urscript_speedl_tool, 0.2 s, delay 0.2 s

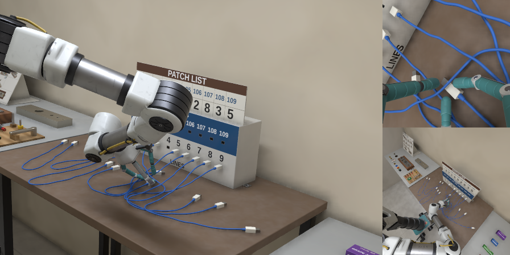R -93 619 1533, 44 71 55, -45 70 -55, 23, tips 0 -18 200, 15 9 200, -16 9 199. Base. Camera 646, 2 28 96, 100 -7 0

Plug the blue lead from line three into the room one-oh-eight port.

speedl(in_tool([0.000, 0.005, 0.007, 0.00, 0.00, 0.00]), a=5)
rq_move(221)
set_thumb([0.000, 0.000, 0.000])
set_index([0.000, 0.000, 0.000])
set_middle([0.000, 0.000, 0.000])
set_base([0.000, 0.000, 0.00])
